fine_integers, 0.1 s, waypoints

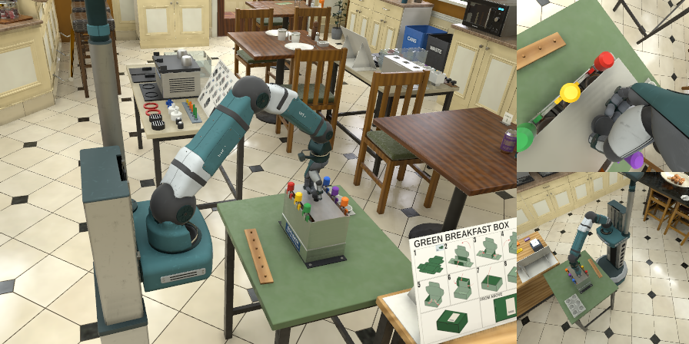R 580 172 195, 11 -57 -81, 2 82 -57, 21, tips 17 36 121, 23 70 97, 5 73 103. Base. Camera -90 -942 1033, 32 80 -51, 94 -34 5
58030,17157,19536,-197,28945,-9124,2065,1674,3589,12142,2319,7013,9686,471,7295,10320,0,0,0

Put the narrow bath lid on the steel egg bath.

58002,17105,19625,-213,28977,-9119,3626,1973,1807,12249,2319,6914,9685,472,7197,10319,15,1,0
